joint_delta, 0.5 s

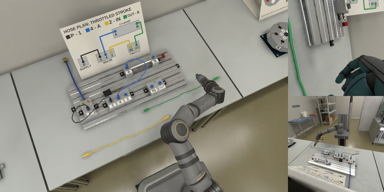R joints -10 74 -70 96 -48 -55 48, 529 -334 906, 18 -50 -85, 97 22 8, 14, tips 14 21 90, 14 58 91, 6 36 62. Torso joints 582. Camera 191 247 2048, 32 -21 -92, -44 -89 4

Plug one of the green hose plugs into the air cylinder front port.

R733580509179325531796501t500500500i500500500m500501499 T499
